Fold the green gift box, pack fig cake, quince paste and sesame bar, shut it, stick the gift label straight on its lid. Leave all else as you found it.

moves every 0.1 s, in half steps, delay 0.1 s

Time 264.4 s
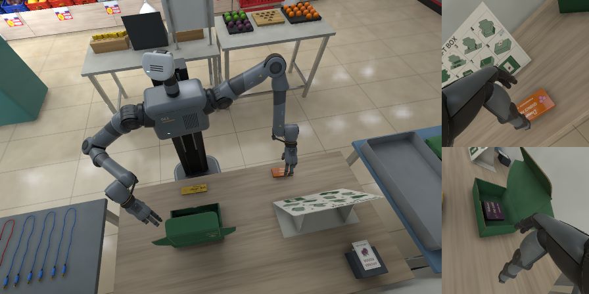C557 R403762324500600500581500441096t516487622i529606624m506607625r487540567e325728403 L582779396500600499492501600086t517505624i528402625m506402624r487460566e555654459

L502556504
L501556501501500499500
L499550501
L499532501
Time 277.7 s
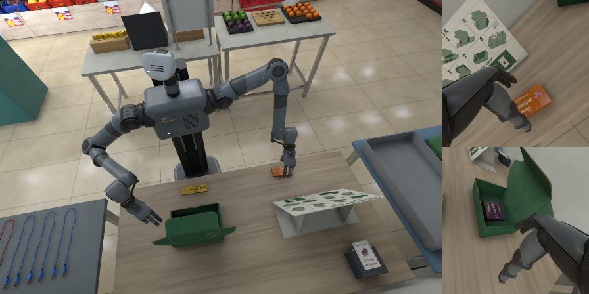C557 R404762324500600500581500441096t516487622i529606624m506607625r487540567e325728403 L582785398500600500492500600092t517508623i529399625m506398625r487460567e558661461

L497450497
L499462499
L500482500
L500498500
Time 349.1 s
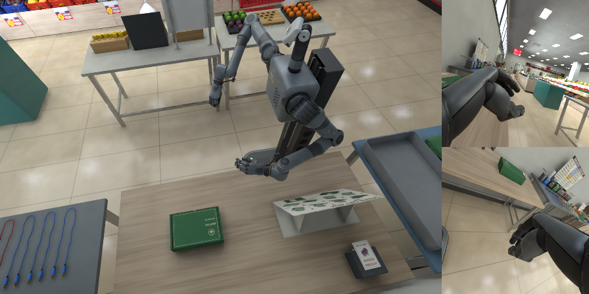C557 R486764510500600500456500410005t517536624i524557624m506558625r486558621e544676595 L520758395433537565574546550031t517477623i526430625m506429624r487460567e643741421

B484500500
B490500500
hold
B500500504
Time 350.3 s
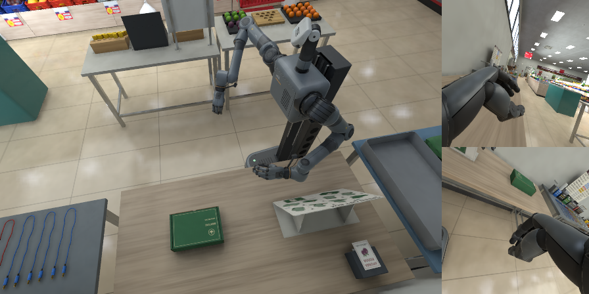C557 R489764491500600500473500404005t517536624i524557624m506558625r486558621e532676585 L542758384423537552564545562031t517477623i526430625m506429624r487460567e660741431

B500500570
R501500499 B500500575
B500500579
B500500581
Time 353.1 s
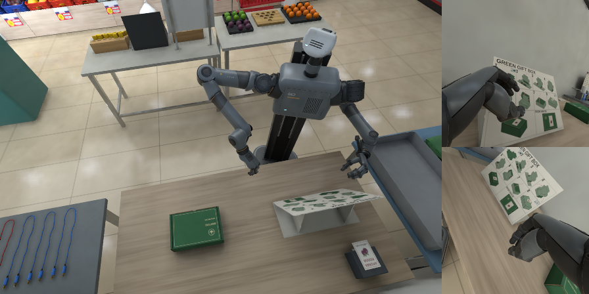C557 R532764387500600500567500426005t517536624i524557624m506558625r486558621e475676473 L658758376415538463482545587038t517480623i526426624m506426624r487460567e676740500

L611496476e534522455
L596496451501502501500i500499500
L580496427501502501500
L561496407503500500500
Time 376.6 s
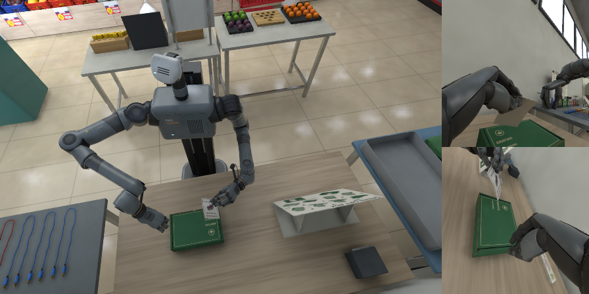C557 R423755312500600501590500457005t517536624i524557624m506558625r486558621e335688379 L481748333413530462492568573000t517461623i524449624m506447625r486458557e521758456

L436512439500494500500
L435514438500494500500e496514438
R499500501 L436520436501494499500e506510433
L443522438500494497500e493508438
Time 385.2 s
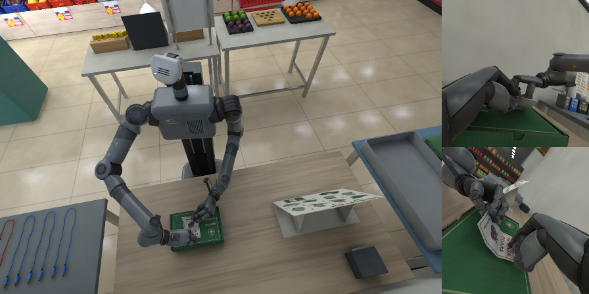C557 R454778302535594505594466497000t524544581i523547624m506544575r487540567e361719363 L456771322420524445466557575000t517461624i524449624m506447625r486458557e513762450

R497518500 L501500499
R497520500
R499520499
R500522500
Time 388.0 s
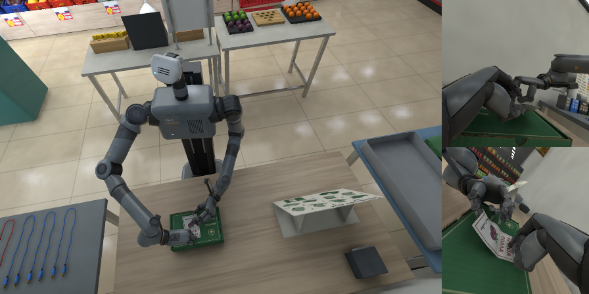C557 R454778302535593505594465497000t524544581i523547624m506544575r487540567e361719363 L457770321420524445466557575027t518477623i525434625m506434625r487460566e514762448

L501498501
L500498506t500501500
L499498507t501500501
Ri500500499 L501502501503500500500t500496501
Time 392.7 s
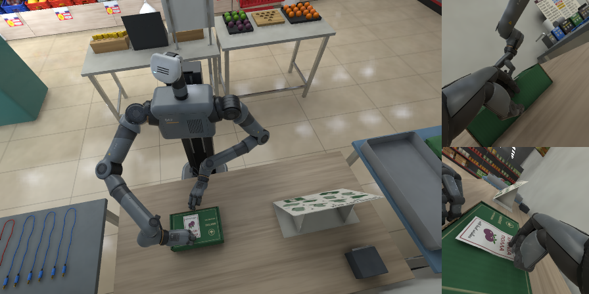C557 R453778301535594505594465497000t524544581i524549624m506544575r487540567e362719363 L452786343483576438521564574026t517474623i525432625m506432625r487460566e546751432

Ri501509502 L501502496
Ri501509502
Ri501509502
R502524507
R502522516
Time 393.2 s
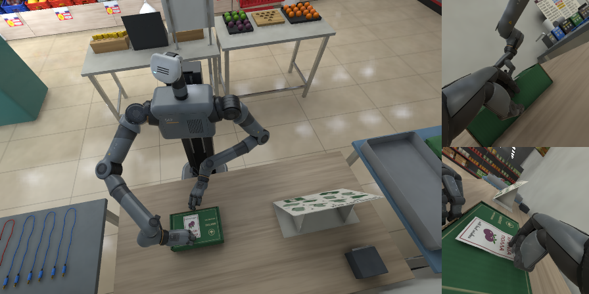C557 R453779301535594505594465497000t524544581i524550625m506544575r487540567e362719363 L452786343483577438521564574026t517474623i525432625m506432625r487460566e546751432

R501522523i501508501
R498522528i501507501
R496522530i500505501 Lm500499500
R495522528
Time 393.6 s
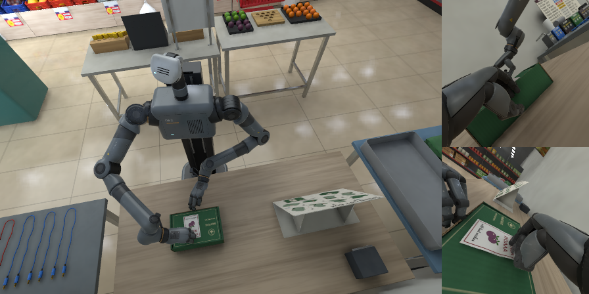C557 R453779304535594504594465497000t524544580i524554626m506544575r487540567e359719365 L452787342483577438520564574026t517474623i525432625m506433625r487460566e546751432

R496520527i500503500
R496522527i500503500
R495522526i500502500
R495522528i500501500
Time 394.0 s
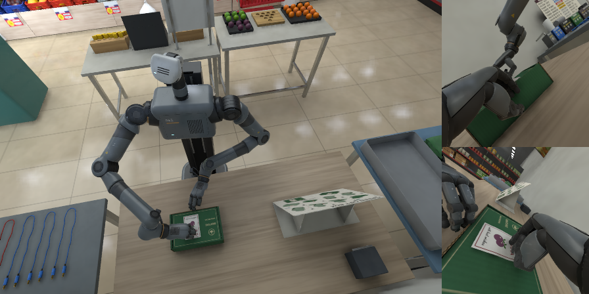C557 R453779308535593504593465497000t524544580i524555626m506544575r487540567e356719367 L452787342483577438520564574026t517474623i525432625m506432624r487460566e546751432

R496522530i500500499
R495522531i500499499
R495522531i500498499
R495522528i500498499
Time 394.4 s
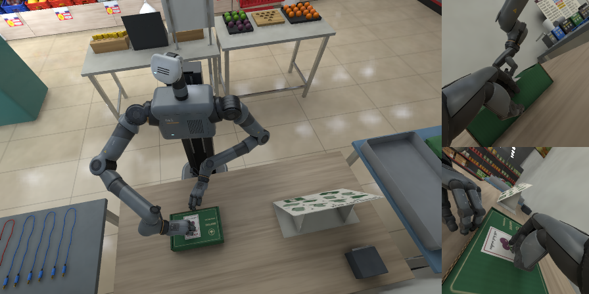C557 R452779313536593504593464497000t524544580i524555626m506544575r487540567e353719369 L452787343483577438520564574026t517474623i525432625m506432624r487460566e546751432

R494522527i500497499 Lm500499500
R494522527i500497498
R494522527i500496498
R492522528i500496498
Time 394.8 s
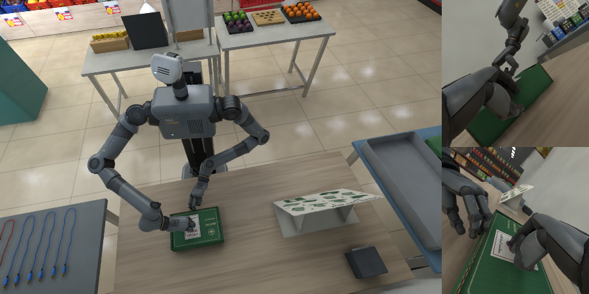C557 R452779317536593504593464497000t524544580i524553625m506544575r487540567e350719371 L452787343483577438520564574026t517474623i525432625m506432624r487460566e546751432

R492522528i500496498
R494522527 Lm500499501
R486522520i500497498
R478522509
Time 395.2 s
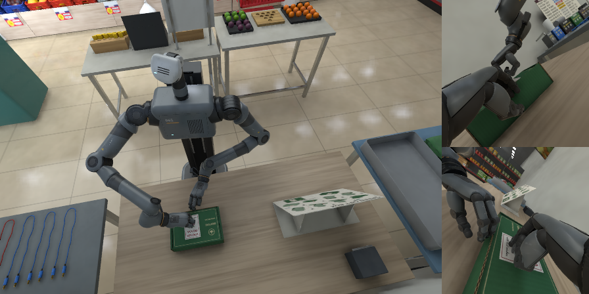C557 R451779321536593504593464497000t524544580i524550625m506544575r487540567e347718373 L452787343483577438520564574026t517474623i525432625m506432624r487460566e546751432

R470522502
R467520497 Lm500499500
R476520482i500495498
R488520466i500494497
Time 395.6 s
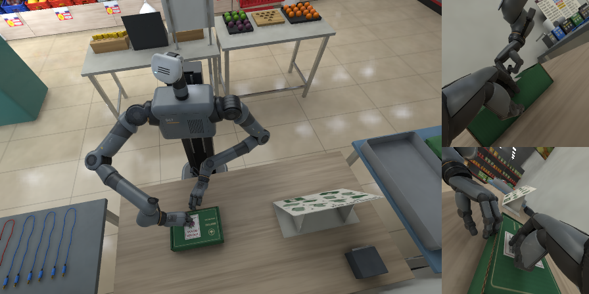C557 R447779322536593504593464497000t524544580i524552625m506544575r487540567e345718375 L453786343483576438520564574026t517474623i525432625m506432625r487460566e546751432

R496520455 Lm500501500
R499520452i500495498
R500522450i500497498
R505522452
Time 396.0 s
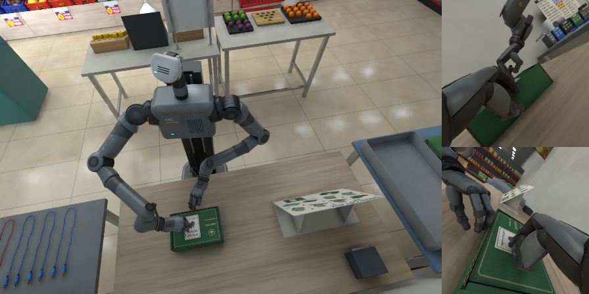C557 R447779315536593505593465497000t524544581i524548624m506544575r487540567e349719372 L452786343483576438521564574026t517474623i525432625m506432625r487460566e546751432

R505522452t500501500i500499499
R505522452
R505522452i500500499
R505522452
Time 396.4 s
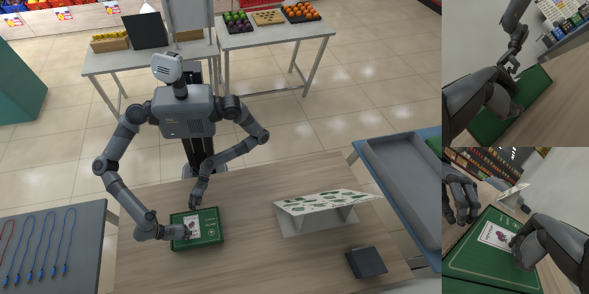C557 R448779307535593506594465497000t523543581i523547624m506544575r487540567e356721368 L452786343483576438521564574026t517474623i525432625m506432625r487460566e546751432

R512522467i500501500
R522522488i500501500
R531524499i500502500 L501502496
R538524503
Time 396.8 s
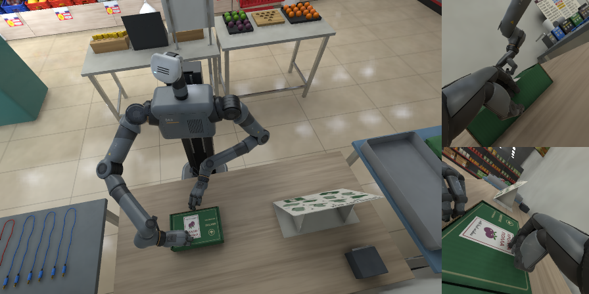C557 R451778301535594505594465497000t523543581i523545623m506544575r487540567e361721365 L452786343483576438521564574026t517474623i525432625m506432625r487460566e546751432

R540524505i500505501
R540522508
R527522521i501506502 L503502497
R508522535i501507502
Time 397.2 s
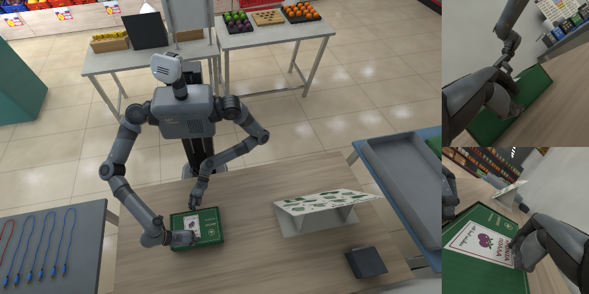C557 R458778301535594504594465497000t523543581i523545623m506544575r487540567e365722363 L452786343483577438521564574026t517474623i525432625m506432625r487460566e546751432

R495522545i501507502
R493522548i501506501 Lm500499500
R490522548i500505501 L499502499
R491520547
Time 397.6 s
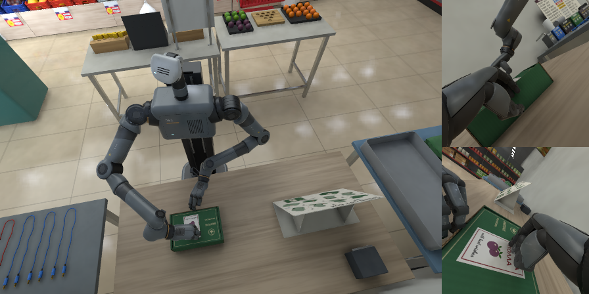C557 R459779308535594504594465497000t523544581i524551625m506544575r487540567e360722366 L452787343483577438520564574026t517474623i525432625m506432625r487460566e546751432

R491520547 Lm500499500
R491522547
R491522547i500501500
R491522547
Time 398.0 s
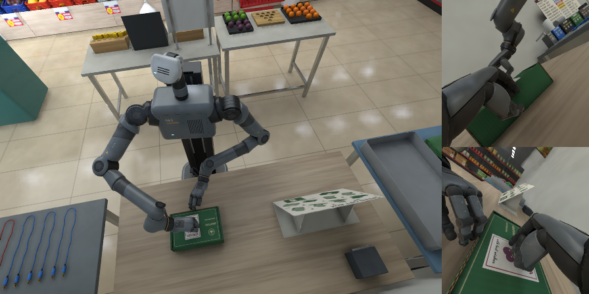C557 R457779317535593504594465497000t524544581i524553626m506544575r487540567e354722370 L452787343483577438520564574026t517474623i525432625m506432624r487460566e546751432

R494520536
R495520520i500499499
L500500497m500499500
Ri500498499
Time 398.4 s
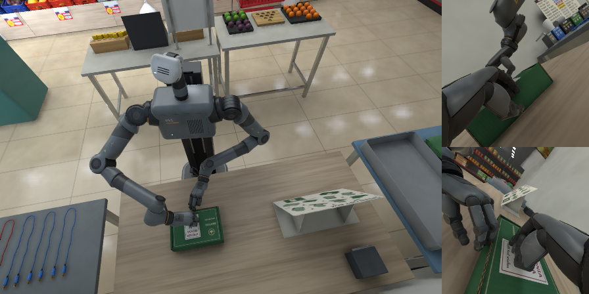C557 R456779322536593504593464497000t524544581i524553626m506544575r487540567e350722373 L452787343483577438520564574026t517474623i525432625m506432624r487460566e546751432

hold
R497508509i500497499 L500498508
R496492507 L502496521500502500500t500502500i500498500m500496500
R482464499502506510500i500497499 L519492541492508503500t500508500i501493500m500492500
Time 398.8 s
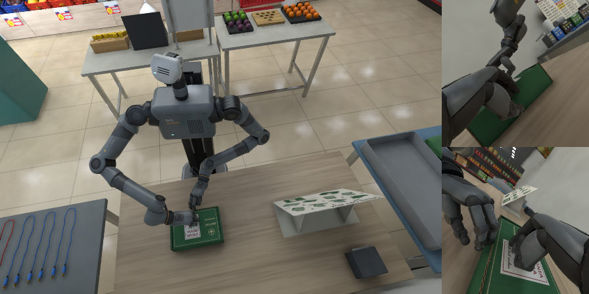C557 R456779323535594505594465497000t524544581i524550625m506544575r487540567e350721373 L452786344483577438521564574026t517474623i525432625m506431624r487460566e546751432

R464436491502516516500i500499499 L541486558483516506500t500513500i501488500m500488500
R449432487500522520500 L557486568479522508500t500516500i501485500m500486500
R436442483502522521500e462432511 L562490565478522509500t500511500m500490500
R426454479503522520500e464438518 L542496543486516506500
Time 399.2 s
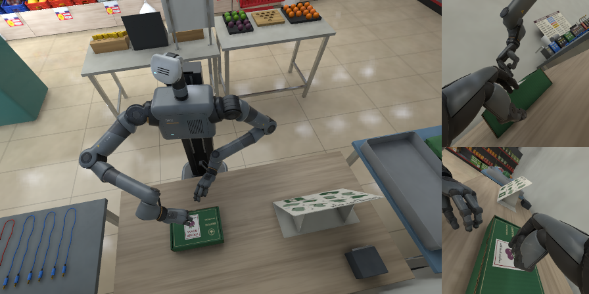C557 R447767321524597502596476485000t523544581i524547624m506544575r487540567e343711374 L461783356472568432526573563056t517489624i527417625m506417624r487460566e556741443

R420462476503522520500e467442521 L515500517494508503500
R420466474502520518500
R419464472502520518500
R420464476502522521500
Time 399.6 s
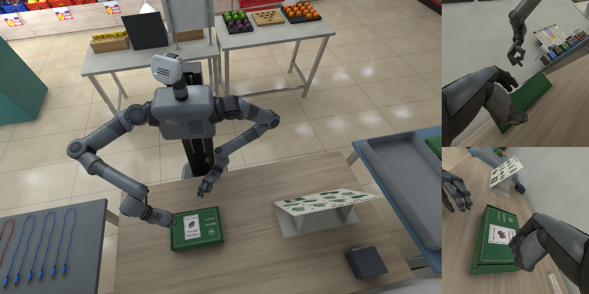C557 R429758315510599501595490469000t523544581i523547624m506544575r487540567e336699378 L465783359467564431528577558062t517492624i527414625m506414624r487460566e560735448

R425464478502522521500
R447476483500514514500
R477490492
R497500500501500501500
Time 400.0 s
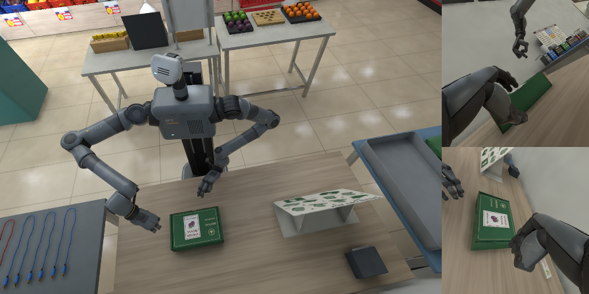C557 R415752311499600501590501457000t523544581i523547624m506544575r487540567e332691383 L465783360467564431528577558062t517492624i527414625m506414624r487460566e560735448

hold
hold
R500500500
L499500501
L499498504
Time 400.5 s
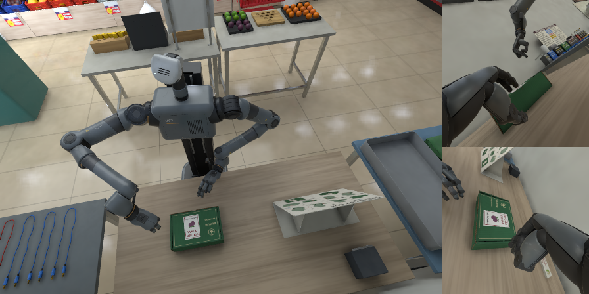C557 R415752311498600502590502457000t523544581i523547624m506544575r487540567e332691383 L465783360467564431528577558062t517492624i527414625m506414624r487460566e560735448

hold
hold
hold
hold
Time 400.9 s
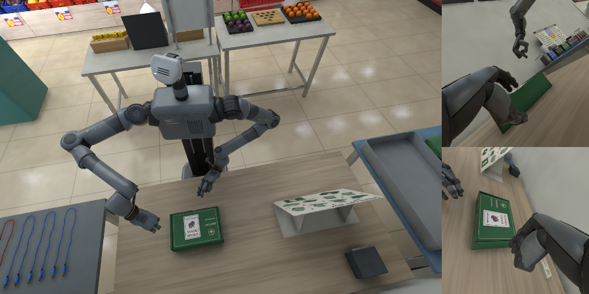C557 R415752311498600502591502458000t523544581i523547624m506544575r487540567e332691383 L465783360467564431528577558062t517492624i527414625m506414624r487460566e560735449

hold
hold
hold
hold
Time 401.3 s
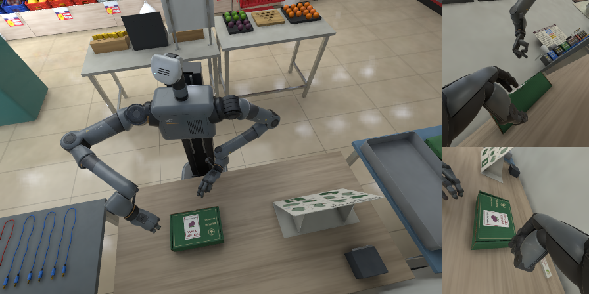C557 R415752311498600502591502458000t523544581i523547624m506544575r487540567e332691383 L465783360467564431528577558062t517492624i527414625m506414624r487460566e560735449

hold
hold
hold
hold
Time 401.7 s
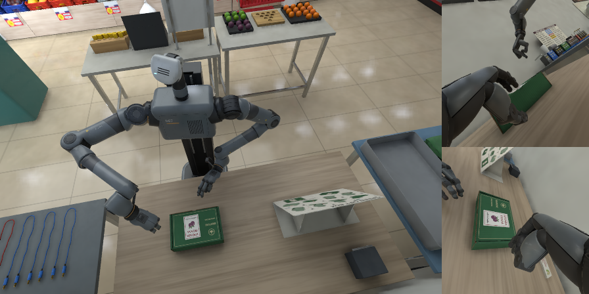C557 R415752311498600502591502458000t523544581i523547624m506544575r487540567e332691383 L465783360467564431528577558062t517492624i527414625m506414624r487460566e560735449

done
